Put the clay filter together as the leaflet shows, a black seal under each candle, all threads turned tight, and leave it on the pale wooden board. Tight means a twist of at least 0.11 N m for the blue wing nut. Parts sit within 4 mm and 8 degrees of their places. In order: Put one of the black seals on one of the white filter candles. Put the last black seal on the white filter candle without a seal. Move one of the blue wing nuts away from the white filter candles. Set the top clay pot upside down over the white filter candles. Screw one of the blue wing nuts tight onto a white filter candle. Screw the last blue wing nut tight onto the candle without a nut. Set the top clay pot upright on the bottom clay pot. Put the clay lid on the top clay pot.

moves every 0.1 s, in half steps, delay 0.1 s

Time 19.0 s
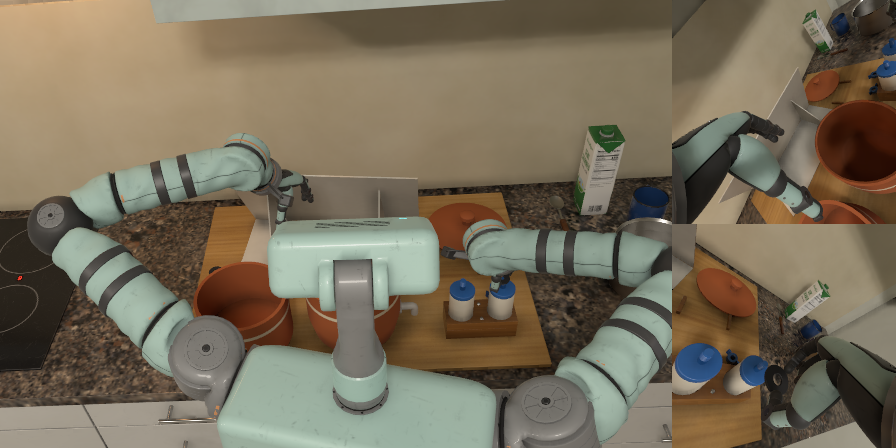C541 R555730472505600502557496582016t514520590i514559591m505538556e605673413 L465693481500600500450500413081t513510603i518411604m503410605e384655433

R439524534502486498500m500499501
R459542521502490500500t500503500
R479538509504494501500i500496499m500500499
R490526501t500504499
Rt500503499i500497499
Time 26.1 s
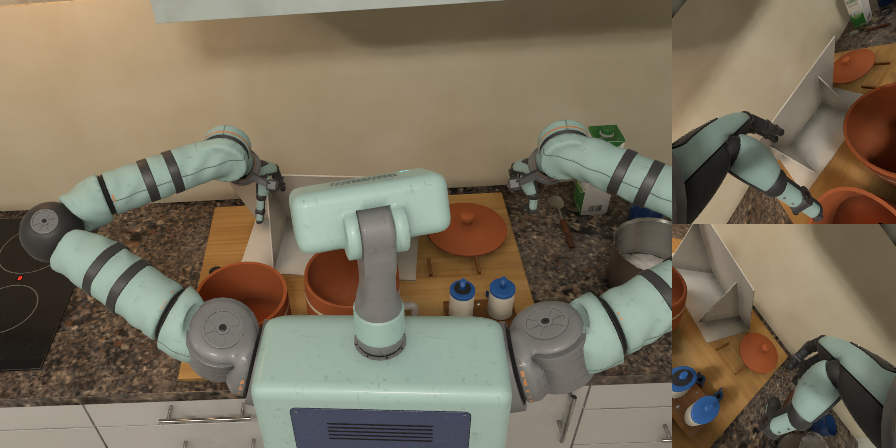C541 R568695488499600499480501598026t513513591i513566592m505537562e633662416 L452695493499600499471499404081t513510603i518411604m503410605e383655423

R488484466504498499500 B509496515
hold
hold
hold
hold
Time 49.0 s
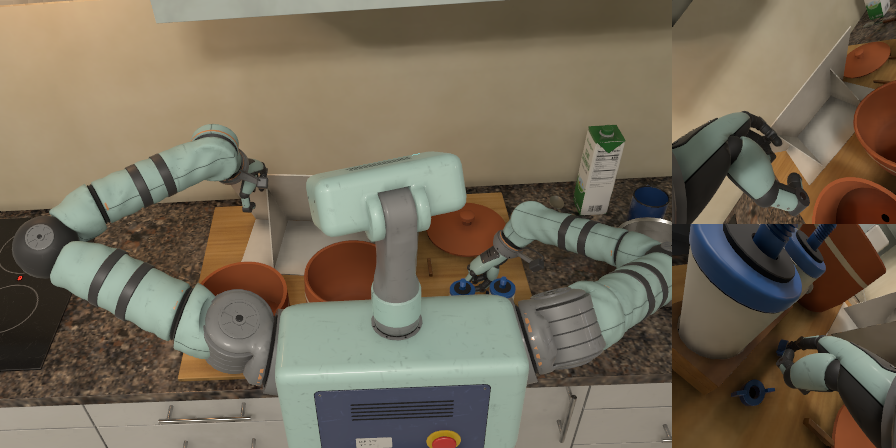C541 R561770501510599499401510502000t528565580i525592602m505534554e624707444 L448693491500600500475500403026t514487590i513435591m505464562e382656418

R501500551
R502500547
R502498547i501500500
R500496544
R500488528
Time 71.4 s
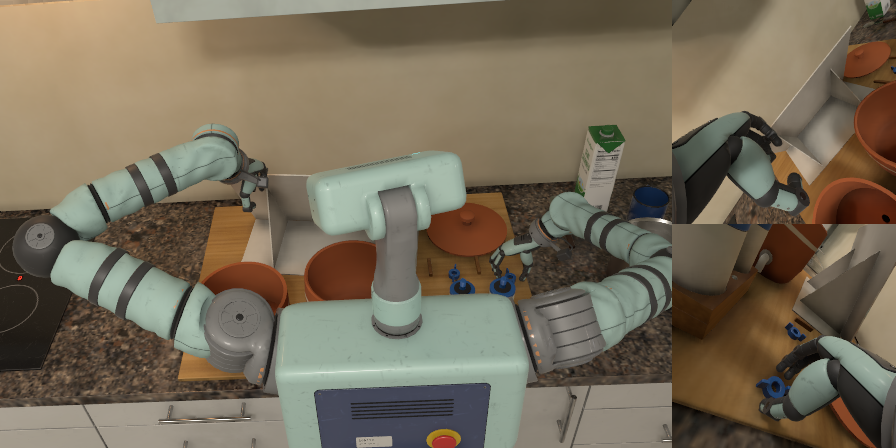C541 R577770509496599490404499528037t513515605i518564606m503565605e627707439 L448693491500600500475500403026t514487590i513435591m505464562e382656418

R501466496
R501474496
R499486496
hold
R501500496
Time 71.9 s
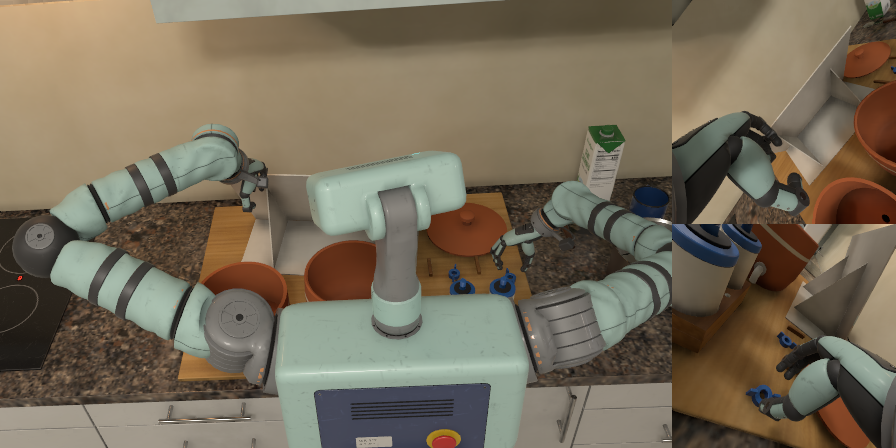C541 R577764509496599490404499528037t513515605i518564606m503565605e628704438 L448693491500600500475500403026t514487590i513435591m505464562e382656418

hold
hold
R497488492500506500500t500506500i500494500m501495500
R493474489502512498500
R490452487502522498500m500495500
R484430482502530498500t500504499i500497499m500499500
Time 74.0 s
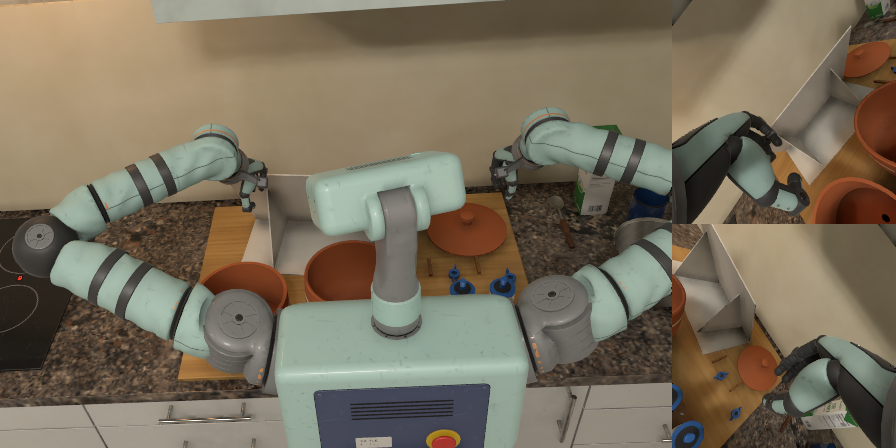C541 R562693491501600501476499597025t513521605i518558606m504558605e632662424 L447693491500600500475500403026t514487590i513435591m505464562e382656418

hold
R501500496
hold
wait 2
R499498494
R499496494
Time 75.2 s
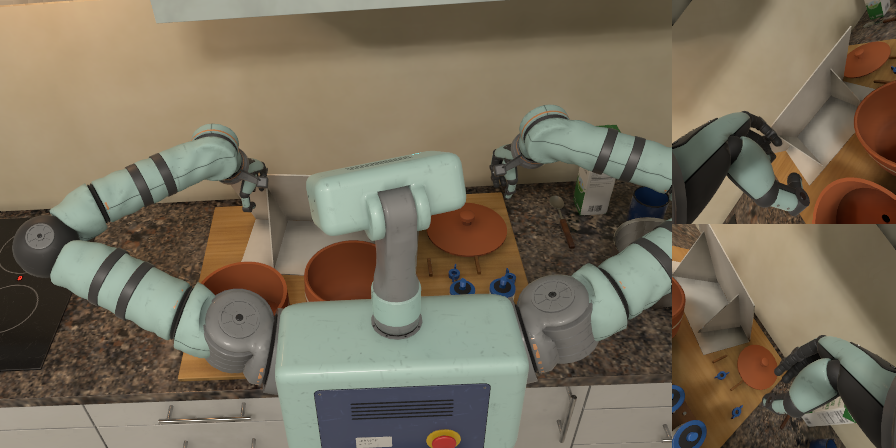C541 R562693491500600500476500597025t513521605i518558606m504558605e632661425 L448693491500600500475500403026t514487590i513435591m505464562e382656418

B480494520
B467490533
R505490475 B456486544
B445482554
B438478561
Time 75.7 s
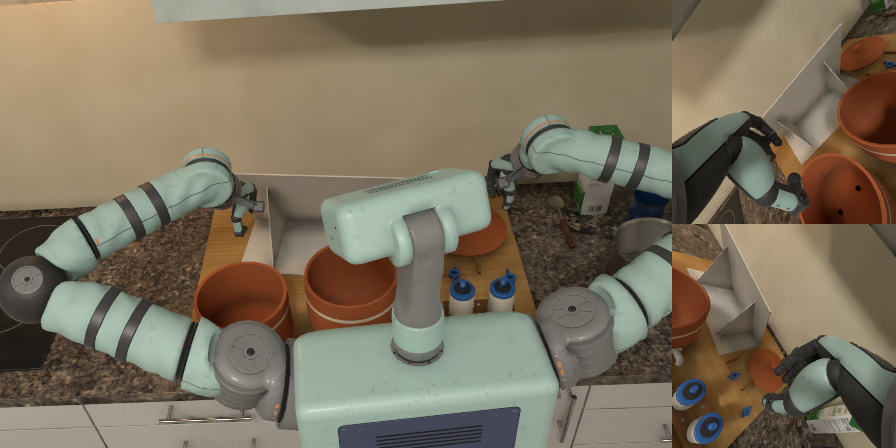C541 R556692477500600501463499593025t513521605i518558606m504558605e631661425 L442691462499600501488500401026t514487590i513435591m505464562e385656382

B441482554
R502514529 B450485549
B461487541
B473490531
B485494518
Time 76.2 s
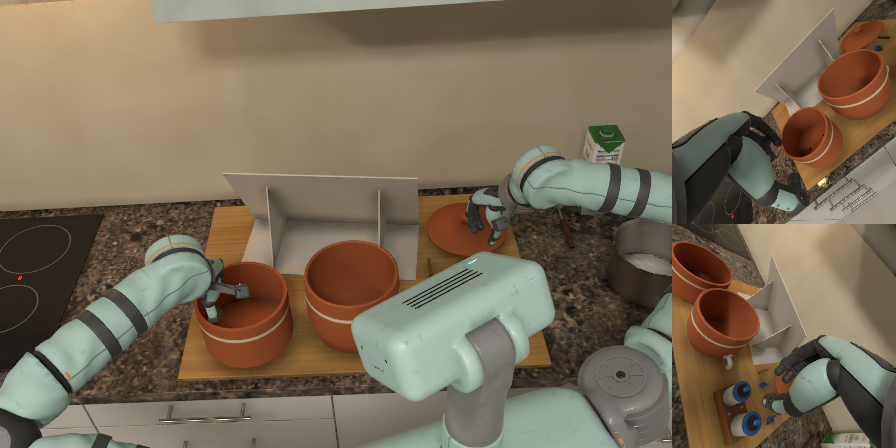C541 R549692459500600500447500585025t513521605i518558606m504558605e631663423 L440692424499600500506500400026t514487590i513435591m505464562e398656341

hold
hold
hold
hold
hold
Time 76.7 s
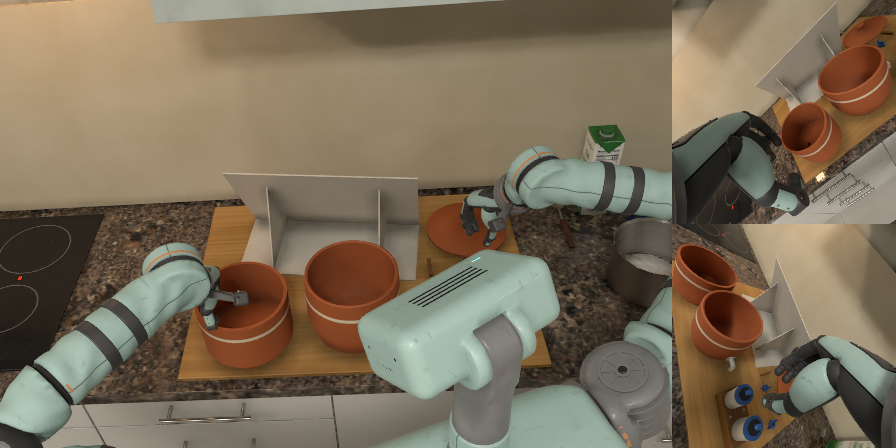C541 R546693459501600500446500584025t513521605i518558606m504558605e631663423 L437693423500600500507500400026t514487590i513435591m505464562e399656338

hold
Lt500500501i500499501
Lt501502505i500495507m500500507
Lt501508511i501487512m499492525
Lt501517512i502481511m498469539
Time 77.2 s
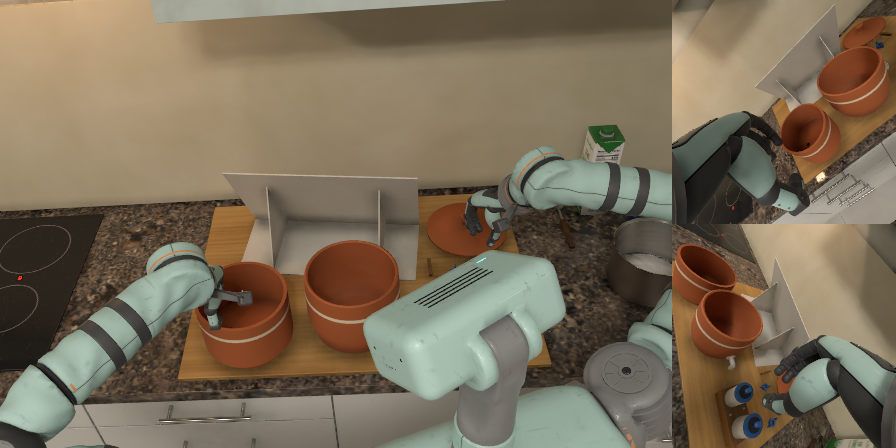C541 R547692459500600500446500584025t513521605i518558606m504558605e631663423 L438692423500600500507500400036t515492598i514425601m504462578e399656338

Lt500519509i504485507m498449535
Lt500515503m499460519
Lt498507500i503496500m500475503
Lt498503499m500489499
hold
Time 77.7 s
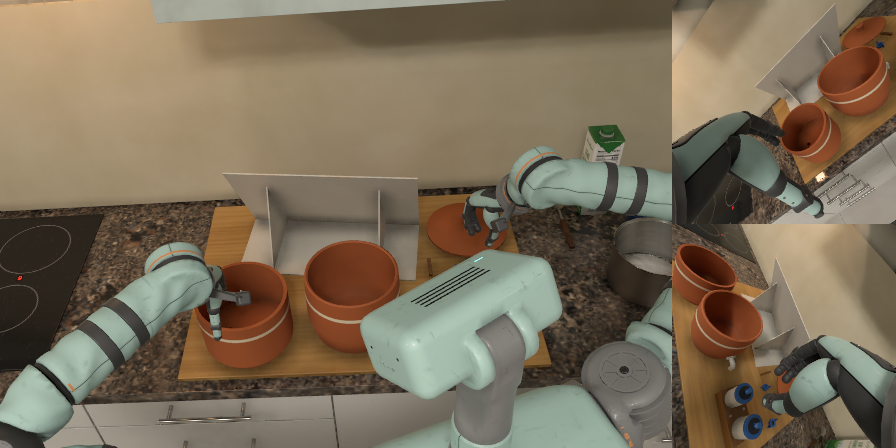C541 R547692459500600500446500584025t513521605i518558606m504558605e631663422 L438692423500600500507500400081t513509604i518411604m503414605e399656338

hold
Lm500498500
hold
hold
L503508508500502502500t500491501i500504501m500505500
L503516525499506504500t500486501i500510501m500511500
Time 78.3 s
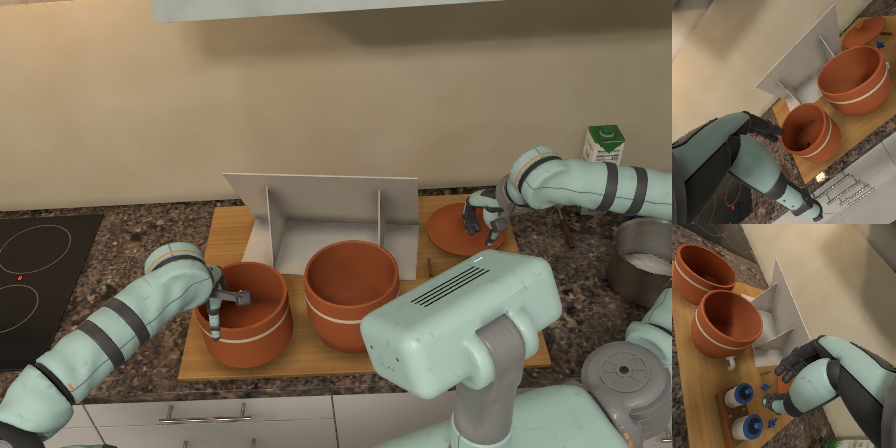C541 R547692459500600500446500584025t513521605i518558606m504558605e631663422 L438693424499600500506500400081t513509604i518412605m503411605e399656339

L504526547497510508500t500485501i500512501m500513500
L507536568496514512500t500487500i500512500m500513500
L509542580496518512500t500487500i500511500m500512500
L509546584496520514500t500487500i500511500m500512500
L509548584496520516500t500491500i500511500m500512500
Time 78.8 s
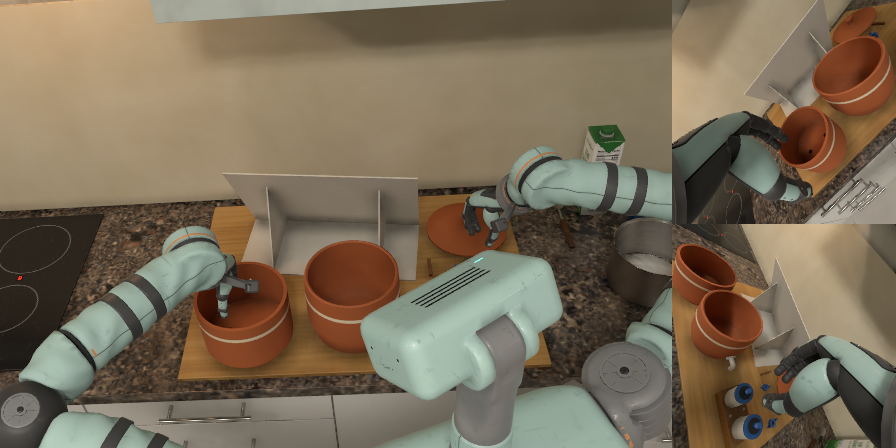C541 R547693459500600500446500584025t513521605i518558606m504558605e631663423 L439701440491600496494496400048t513489605i518429606m503429605e402659359

L511546582498522516500i500511500m500511500
L513546582500522516500t500497500i500505500m500505500
L511548582500522518500t500497500i500505500m500504500
R500502498 L511550582500524518500t500500499m500501500
L511550582502524518500t500496499i500505499m500502500
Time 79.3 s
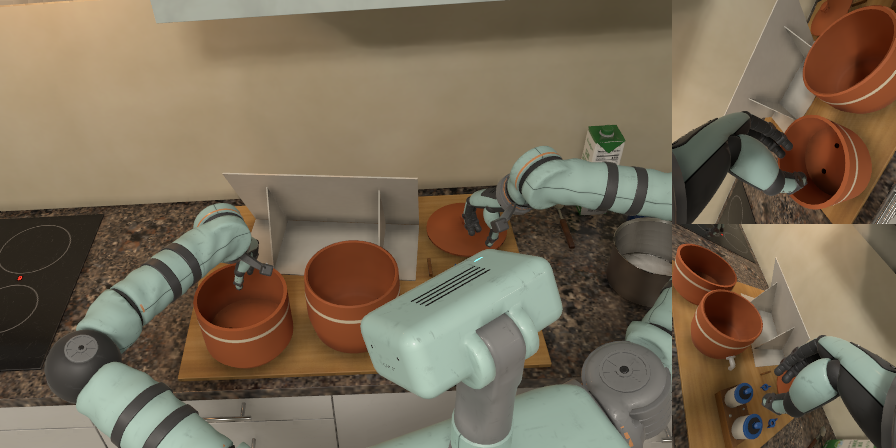C541 R547692459500600500446500584025t513521605i518558606m504558605e631663422 L442714464475597496474490404028t513481605i518440606m503441605e411667382

L511550582502522516500t500499500i500502500m501500500e553536570
L511550580502522516500t500496500i500503499m500501500e560534565
L510550576504522517500t500500501i500498500
L508548572504520515500
L506544559504516513500
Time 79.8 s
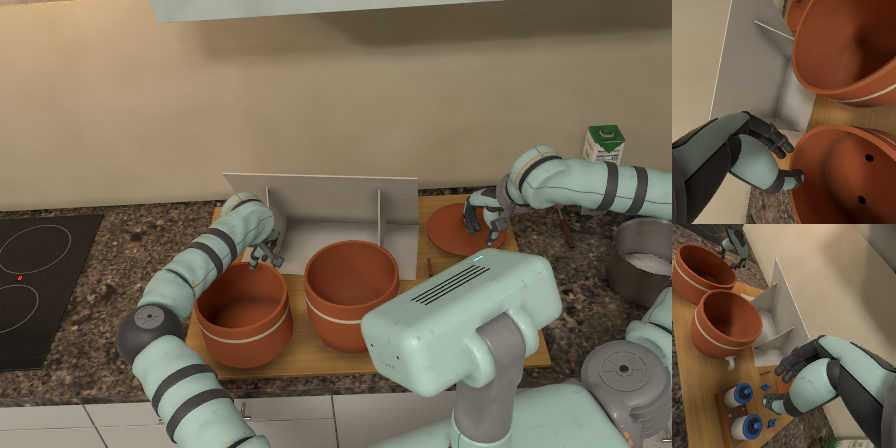C541 R547693459500600500446500584025t513521605i518558606m504558605e631663422 L444728487460592503457484411024t513479604i518443605m503442605e427679399

L504534543505512511500
L502524527503508506500
L500514514501504504500
L497506504502502502500
hold
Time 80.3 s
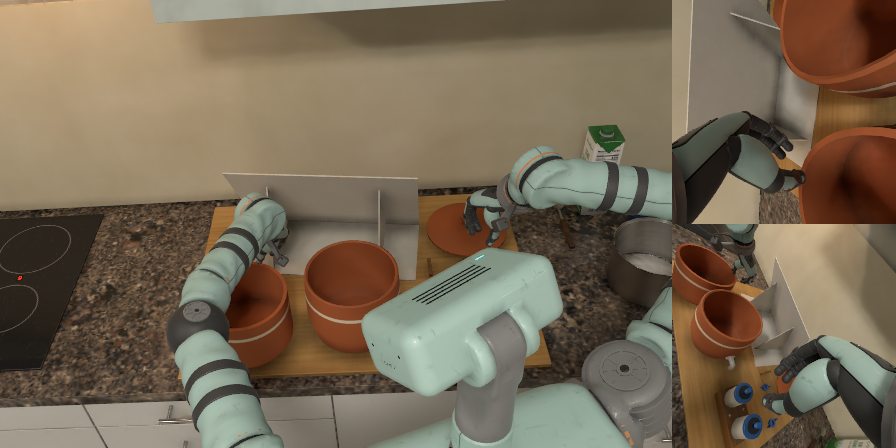C541 R547693459500600500446500584025t513521605i518558606m504558605e631663422 L445734497455589508451482415025t513480605i518442605m503442605e436685404

hold
hold
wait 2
L498500498
hold
hold
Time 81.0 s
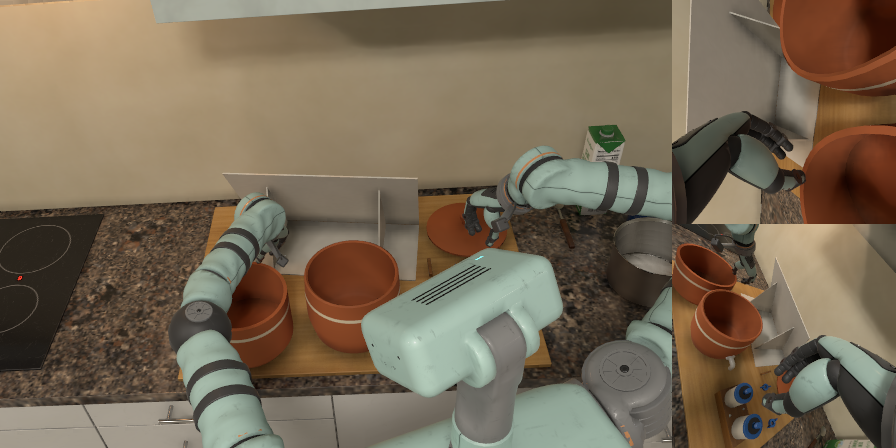C541 R547693459500600500446500584025t513521605i518558606m504558605e631663422 L445734497455589508450482415025t513480605i518442605m503442605e436685404

L501510492500504500500
L503520490500508500500
L503528490502506500500
L503532492502504500500
L501534494
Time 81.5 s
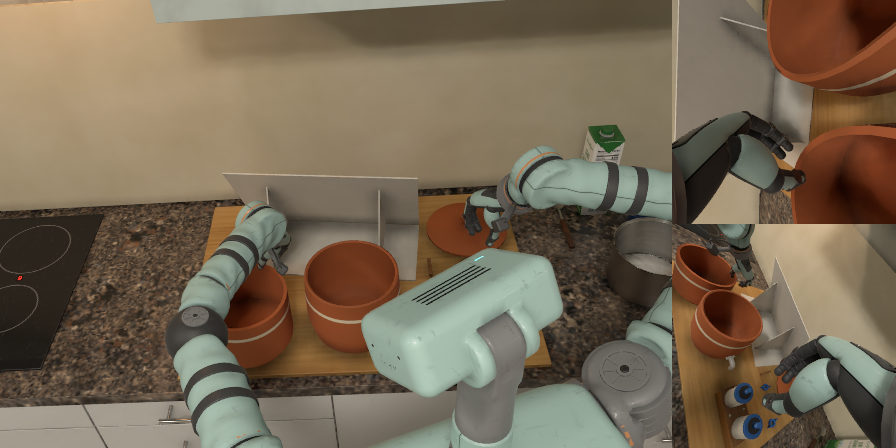C541 R547693459500600500446500584025t513521605i518558606m504558605e631663422 L446741496455588511447483417025t513480605i518442605m503442605e434688403

L501534496
L500534498
L499534496
L499526496
L499516496
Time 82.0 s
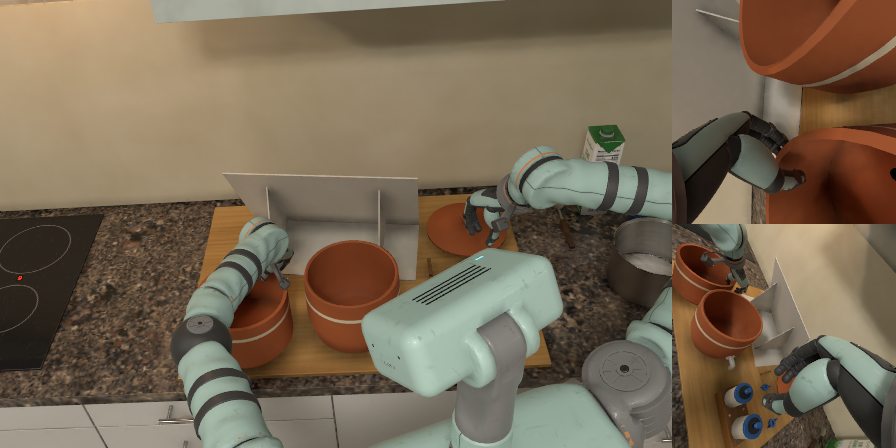C541 R547693459500600500446500584025t513521605i518558606m504558605e631663422 L446748496455589511446483417025t513480605i518442605m503442605e435692403

L501508496
hold
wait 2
Lt500494500i500504500m500505500
hold
Lt500494500i500504500m500505500
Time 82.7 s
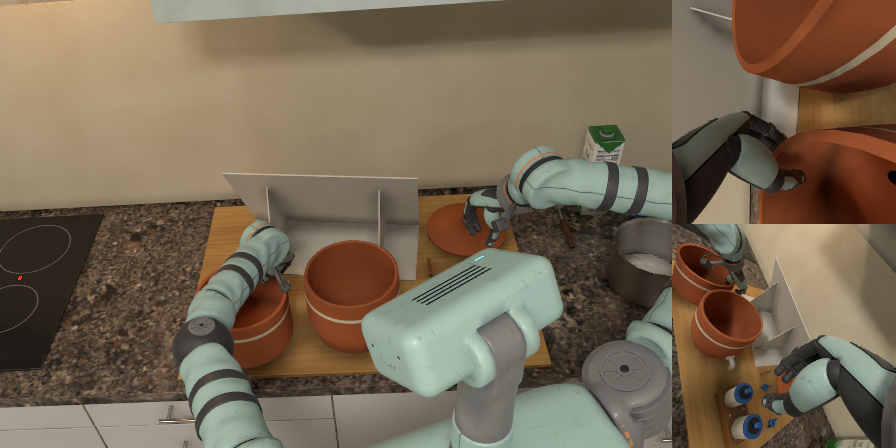C541 R547693459500600500446500584025t513521605i518558606m504558605e631663422 L446749496455589511446483417021t513477605i518443605m503444605e435693403

Lt500494500i500504500m500505500
Lt500495500i500504500m500505500
Lt500494500i500505500m500505500
Lt500494500i500505500m500505500
Li500505500m500505500
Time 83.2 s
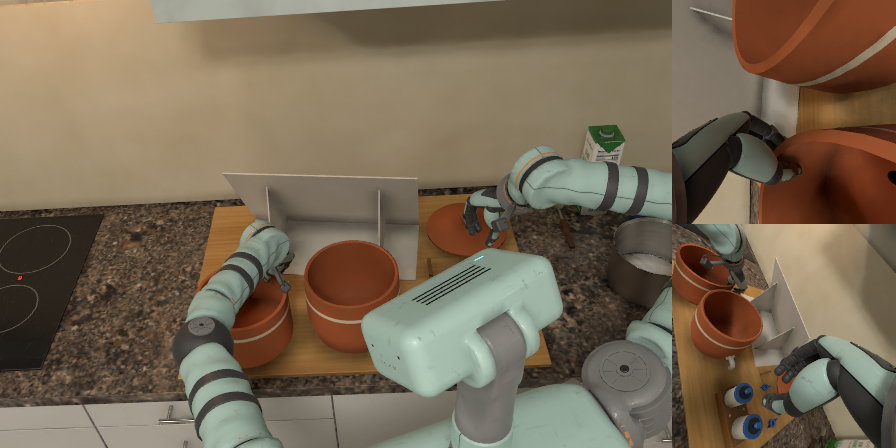C541 R547693459500600500446500584025t513521605i518558606m504558605e631663422 L446749496455589511447483417006t513470605i518450605m503452605e435693403

L498502498t500500499i500505500m500505500
L498502498t501491497i499504499m500502499
Lt503476489i499513494m501506496
Lt505463479i498520488m501510493
Lt506461476i498523487m501512493
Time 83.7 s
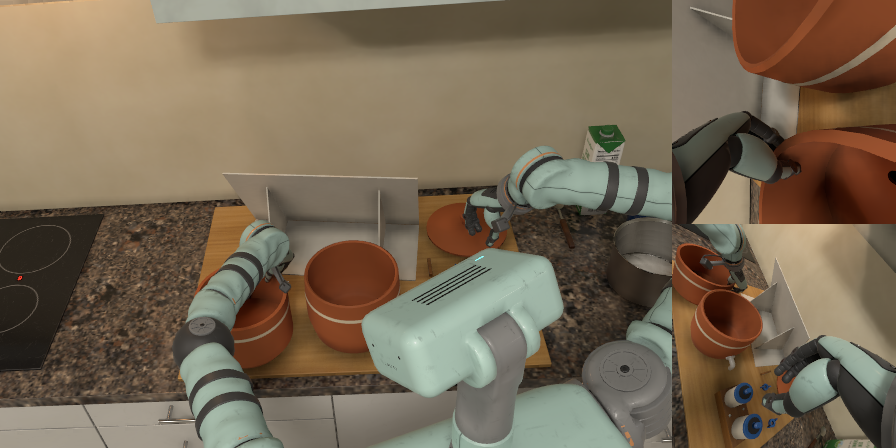C541 R547693459500600500446500584025t513521605i518558606m504558605e631663422 L446749496455589511447483417000t513467605i518454605m504455605e435693403

Lt505462476i498522487
R498500500 L501498496500500498500
R494496503502500502500 L499496494502500498500
R488488511501498506500 L495488489506500497500
R481478520503498508500 L490478483511500493500
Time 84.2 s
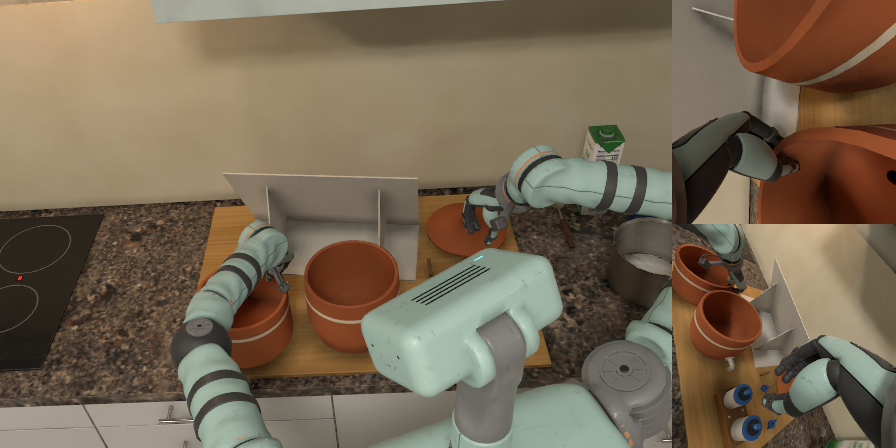C541 R546692460499600501446499584025t513521605i518558606m504558605e631663423 L446749496456589512446485417000t513466604i518453605m504454605e432692402

R472472525505498511500 L487472478515500490500e453476473
R468468528504498513500 L485470476515500490500
R465464532504498513500 L482468471518498488500
R465462538504498515500 L480466467522498487500t505464477i499524486m501513492
R462458541506496519500 L477466463522500485500
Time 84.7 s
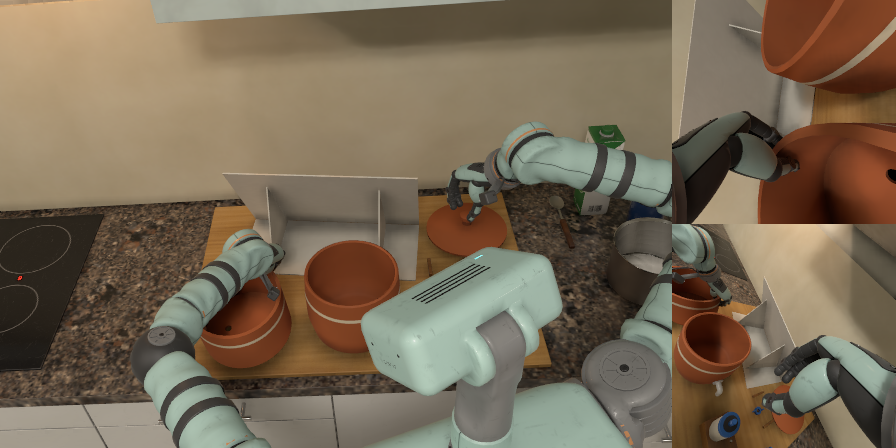C541 R538683470488599503445491583025t513521605i518558606m504558605e624663429 L443741491465590526446504416000t513465604i517453605m503454605e417688392

R460456541508496519500 L473466458524500483500
R460456543508496519500 L470466454527500481500
R458454543507496523500 L468468449527500481500
R458456543509496523500 L467472447529500480500
R460458541509496523500 L465476445531500480500
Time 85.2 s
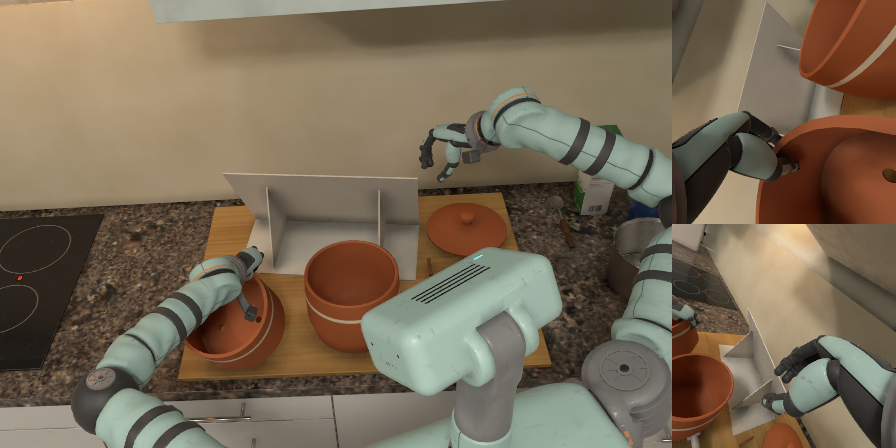C541 R525668484466594508445474579025t513521605i518558606m504558605e615665436 L435731479482584551449537422000t513466604i517453605m501455604e402692372

R465460538507496523500 L465480443531500480500
R467462534507496523500 L466484441529500480500
R469466532509498523500 L464488441529500480500t504464477m503511494
R472466530509498525500 L463492443531500480500
R474470527507496523500 L465496443531498482500
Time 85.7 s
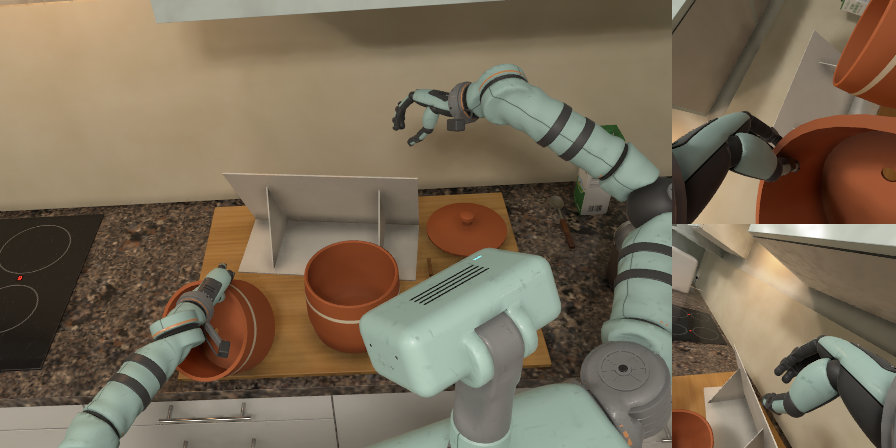C541 R515657495446584512450457575025t513521605i518558606m504558605e607668441 L426725465497567574459567437000t513466604i517453605m501456604e396708348

R477472523507496523500 L465500443531498482500
R479474521507496525500 L476482452524504485500
R483474520509496525500 L494448471513512490500
R486476516508496527500 L514414488507518495500
R488478513508494527500 L527398494502522500500
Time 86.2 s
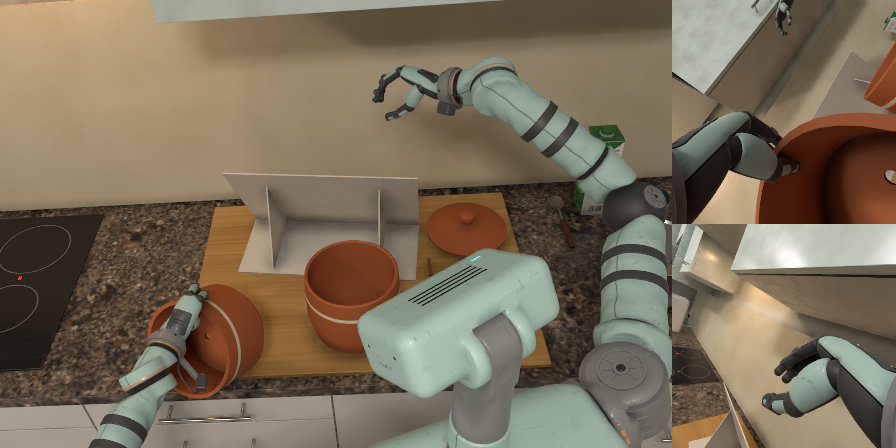C541 R508650501430570514457443570025t513521605i518558606m504558605e601673444 L421718456509553584465581452000t513467605i517454604m502456604e395711336

R491482507508494527500 L537390495502524500500t503462477i499522488
R494484503508496529500 L541392493500524500500
R496488499508496529500 L543398494500524500500
R497490494508494529500 L545402494500524500500
R500494488508494531500 L549404495500526500500
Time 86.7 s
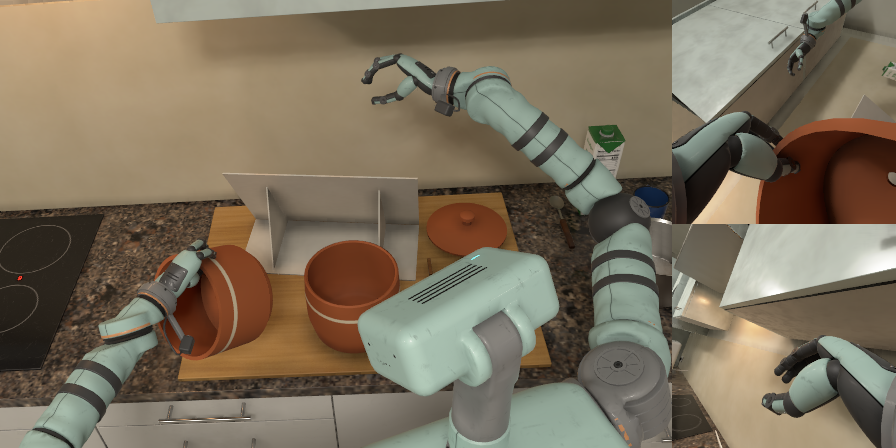C541 R504644504413548514471429563025t513521605i518558606m504558605e598682446 L431690456528553580456581462000t513467605i518455604m502456604e393683342

R502498484508494531500 L553408495500526500500
R509502479510494532500 L561410496502528500500
R512506471510494532500 L567410497502528500500
R517510466508494531500 L571414495502528500500
R520514458508492533500 L575418496502528500500
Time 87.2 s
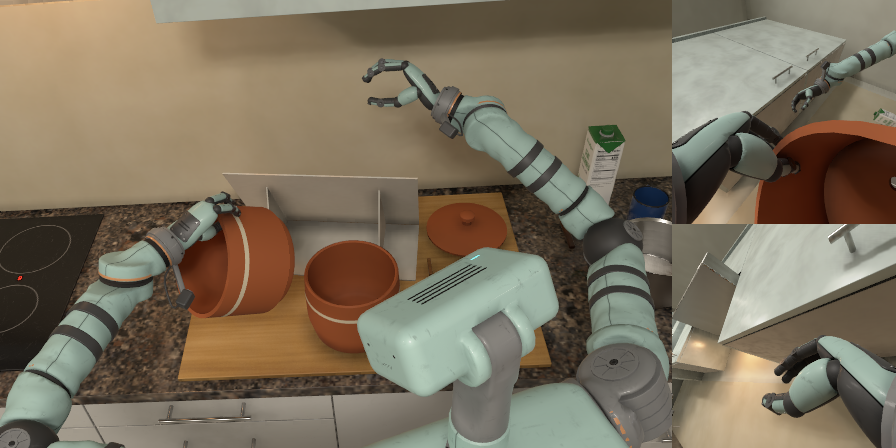C541 R504643499403520512490418556025t513521605i518558606m504558605e600697445 L447667455548553570447581474000t513468605i518455604m502456604e396668351

R523520449510492534500 L577424496502528500500
R528526441509492536500 L579430497502530500500
R533530436509492536500 L581438497502530500500
R538534430509492536500 L585444497500530500500t503461476
R541540423512492534500 L587454498500528500500
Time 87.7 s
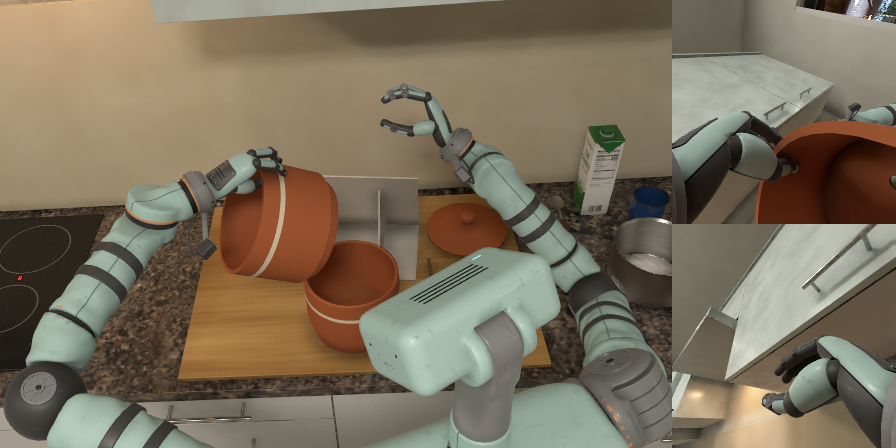C541 R512649485401487505514414549025t513521605i518558606m504558605e590730435 L470649455565553554442581491000t513468605i518455604m502456604e404660366

R545544417512492534500 L587462498502528498500
R547542418510494534500 L581470497502526498500
R545540423508494529500e444566418 L573480496502522500500
R535534436509494521500e466544437 L557488496500518500500
R522522457506494513500e471524460 L537492497500512500500
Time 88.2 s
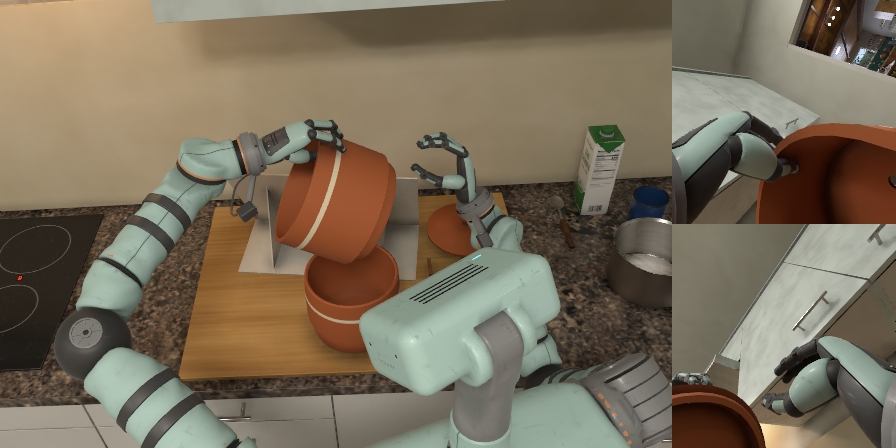C541 R524659466409459500537418544025t513521605i518558606m504558605e573754411 L492641455577553536441581506000t513468605i518455604m502456604e415657381

R511512475505496509500e479508479 L519494496
R502506486e491500495 L505496495
R499502492502498500500e497496506
R499500494e499496508
hold
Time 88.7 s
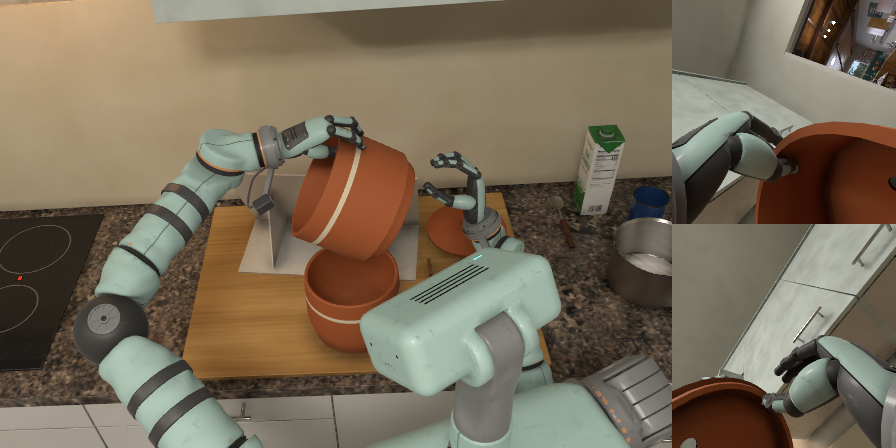C541 R526661461411454497540419543025t513521605i518558606m504558605e570756407 L496641456578553533442581507000t512468605i518455604m502456604e417657383

hold
hold
Lt502461476
R503502496 L503496494
L503498492
